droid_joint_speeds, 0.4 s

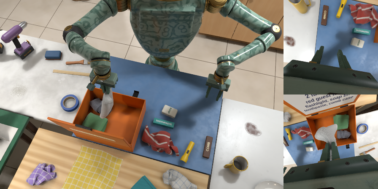R joints 89 44 -66 91 134 -138 110, 518 -270 373, 9 -2 -100, -23 -97 0, 8. L joints 67 65 -78 124 82 -82 67, 435 257 199, 35 -12 -93, -31 -95 0, 45. Torso joints 410. Base. Camera 1068 -60 1368, -47 -4 -88, -5 100 -2

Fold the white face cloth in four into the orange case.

[-0.24, -0.10, 0.14, -0.24, -0.36, 0.14, -0.32, 0.96, 0.00, 0.00, 0.00, 0.00, 0.00, 0.00, 0.00, 0.59, 0.000, 0.000, 0.000, 0.000]
